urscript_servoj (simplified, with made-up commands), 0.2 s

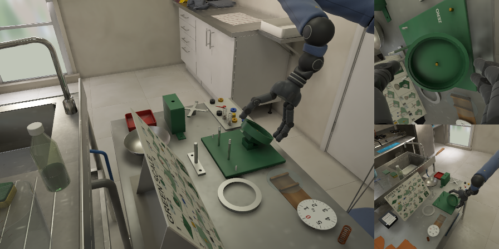R joints 120 55 -121 141 -68 -30 11, 652 -274 101, 59 0 -81, -76 33 -55, 134, tips 0 -79 177, 15 77 178, -15 78 178. Torso joints 568. Base. Camera 1149 415 650, -25 -79 -55, -95 32 -3
servoj([2.0920, 0.9518, -2.1182, 2.4674, -1.1928, -0.5262, 0.1992])
rq_move(30)
set_thumb([0.000, -0.079, 0.177])
set_index([0.015, 0.077, 0.178])
set_middle([-0.015, 0.078, 0.178])
set_torso([0.568])
set_base([0.000, 0.000, 0.0000])

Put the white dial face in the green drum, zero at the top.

servoj([2.1032, 0.9520, -2.1133, 2.4766, -1.2049, -0.5135, 0.2123])
set_middle([-0.015, 0.079, 0.178])
set_base([0.000, 0.000, -0.0001])
